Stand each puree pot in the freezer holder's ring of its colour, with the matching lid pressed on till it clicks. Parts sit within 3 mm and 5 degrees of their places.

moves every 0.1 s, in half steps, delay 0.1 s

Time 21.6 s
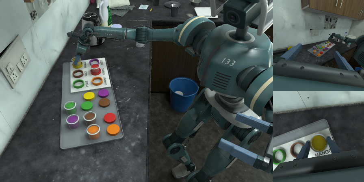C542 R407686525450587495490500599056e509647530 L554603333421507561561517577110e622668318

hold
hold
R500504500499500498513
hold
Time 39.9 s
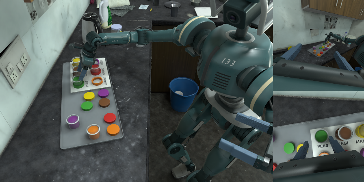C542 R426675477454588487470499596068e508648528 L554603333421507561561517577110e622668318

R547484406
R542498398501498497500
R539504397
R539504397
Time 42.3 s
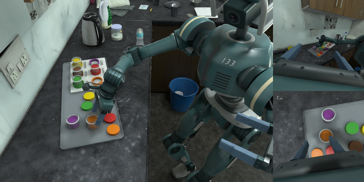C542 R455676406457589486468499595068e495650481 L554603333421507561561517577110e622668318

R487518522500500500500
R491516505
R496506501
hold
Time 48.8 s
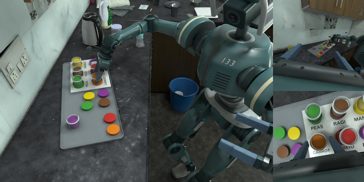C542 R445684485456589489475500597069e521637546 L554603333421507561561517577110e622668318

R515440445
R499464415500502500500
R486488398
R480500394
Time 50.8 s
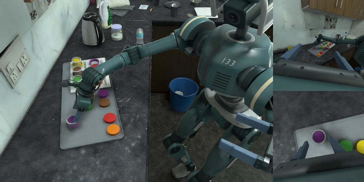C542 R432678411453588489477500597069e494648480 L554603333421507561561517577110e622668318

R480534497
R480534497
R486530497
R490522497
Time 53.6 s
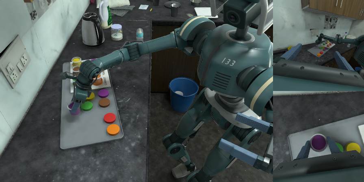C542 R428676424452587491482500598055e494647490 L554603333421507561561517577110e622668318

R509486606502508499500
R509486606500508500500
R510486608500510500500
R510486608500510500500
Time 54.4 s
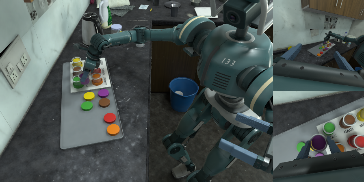C542 R432670470452588497495501600055e505643527 L554603333421507561561517577110e622668318

R509486606500508500500
R510486608500510500500
R510486608502510499500
R511484605502508499500
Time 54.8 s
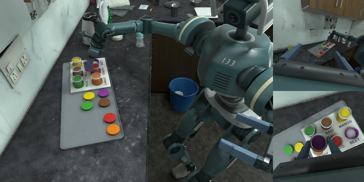C542 R434667493452588500502501600055e516637541 L554603333421507561561517577110e622668318

R511486605500508500500
R509492606500508500500
R510502603500508500500
R508530587500508500500
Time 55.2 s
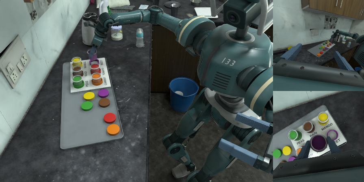C542 R437665516452588503508501600055e528626551 L555603333421507561561517577110e622668318

R506554564501508502500
R503558535500506500500
R502546512500506500500
R500526500
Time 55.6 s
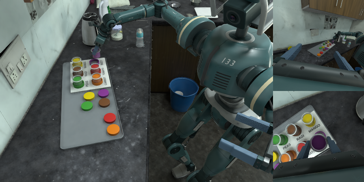C542 R438674530453588506513501599055e534619555 L554603333421507561561517577110e622668318

hold
hold
hold
R486506501502500499500
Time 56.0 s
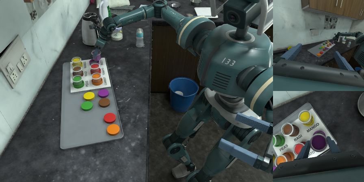C542 R438678530453588506515501599055e534620555 L554603333421507561561517577110e622668318

R474512504501500497500
R474518504
R482520503
R492524501
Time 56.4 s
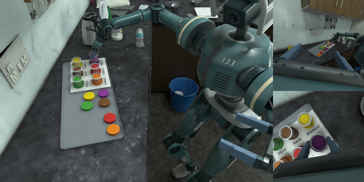C542 R434681531454588507515500599055e530625553 L554603333421507561561517577110e622668318

R498526501
R500524500
R501520502
hold
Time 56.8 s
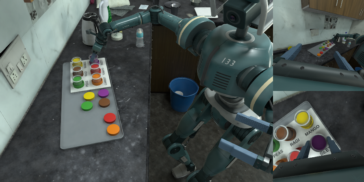C542 R433686531454588507515500599055e529627552 L554603333421507561561517577110e622668318

R500504500
hold
hold
R500502500500500500514
hold
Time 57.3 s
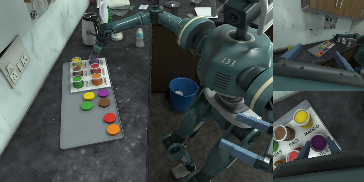C542 R433687531454588507515500599057e529627552 L555603333421507561561517577110e622668318

R500500500
hold
R506488500500502500500
R514470499500508500500
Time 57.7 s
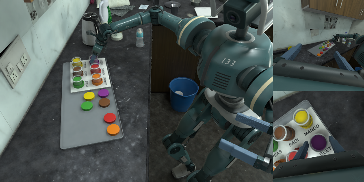C542 R433687531454588507515500599069e529627552 L554603333421507561561517577110e622668318

R527452487500512500500
R539440468499512498500
R545446446499514498500
R543468423501516497500
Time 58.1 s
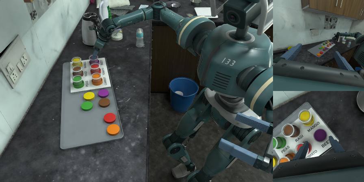C542 R440676526455589510523501597069e532622554 L554603333421507561561517577110e622668318

R536492406501516497500
R530506400499518498500
R527512399499518498500
R527514399499518498500e445558453
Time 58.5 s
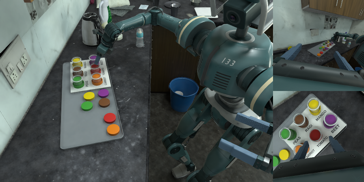C542 R447674507457589516536500593069e527629551 L554603333421507561561517577110e622668318

R527516399499518498500
R527514399499518498500
R527516399499518498500
R527514399499518498500e445536419
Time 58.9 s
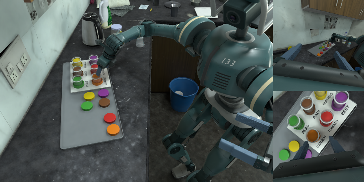C542 R453677485461589521548501588069e514641539 L554603333421507561561517577110e622668318

R525516400499516498500e449514423
R523520405499514498500e452498426
R517526427499514498500e462490442
R505530457500512500500e477490464
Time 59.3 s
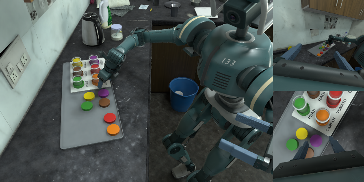C542 R458681464464590525558500581069e503646522 L554603333421507561561517577110e622668318

R498524484500508500500e490492485
R499512496
hold
hold
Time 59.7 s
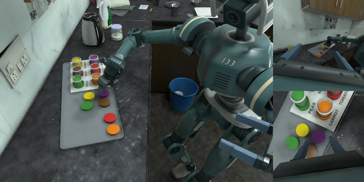C542 R458685460466590527562500578069e500644517 L554603333421507561561517577110e622668318

R496514506
R489528511498500501500
R485538512
R485538512
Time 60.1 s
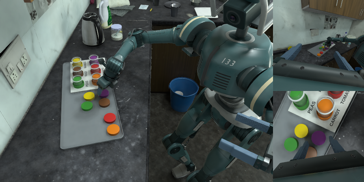C542 R457689462466590526562501578069e501645518 L554603333421507561561517577110e622668318

R489532511
R492522507
R497512503
R498504501
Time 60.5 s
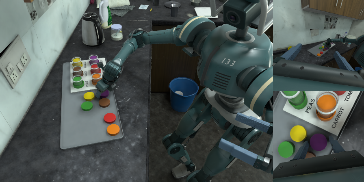C542 R455695463466590526562501578069e502647519 L554603333421507561561517577110e622668318

hold
hold
R500500500500500500497
hold
R500500500500500500497
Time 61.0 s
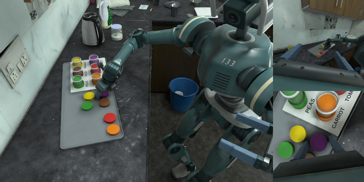C542 R455695464466590526562501578067e502647519 L554603333421507561561517577110e622668318

hold
R500500500500500500497
hold
R500500500500500500497
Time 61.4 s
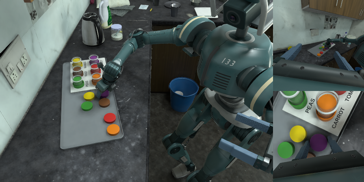C542 R455695464466590526562501578061e502647519 L554603333421507561561517577110e622668318

hold
R500500500500500500497
hold
R500500500500500500497
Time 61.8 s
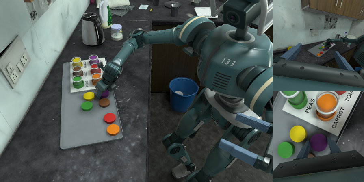C542 R455695464466590526562501578056e502647519 L554603333421507561561517577110e622668318

hold
R500496500
R499476498500498500500
R499452503500494500500
R495430521500492500500
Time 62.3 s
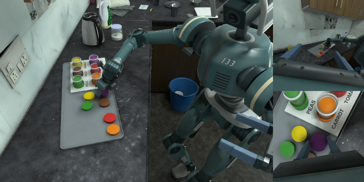C542 R455692463465590526561501579056e502646519 L554603333421507561561517577110e622668318

R490420545500492500500
R481432572498492501500
R476456593500492500500
R474474605500490500500
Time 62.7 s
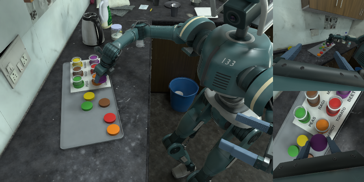C542 R452677475463590523556501583056e504639527 L554603333421507561561517577110e622668318

R473482607500490500500
R472486610500490500500
R471486608500490500500
R473486607500490500500
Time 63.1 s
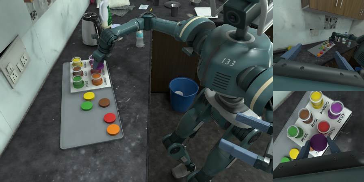C542 R446673499462590521550501587056e515632542 L554603333421507561561517577110e622668318

R473488607500490500500
R475490606500492500500
R476498597500492500500
R482512569501492502500
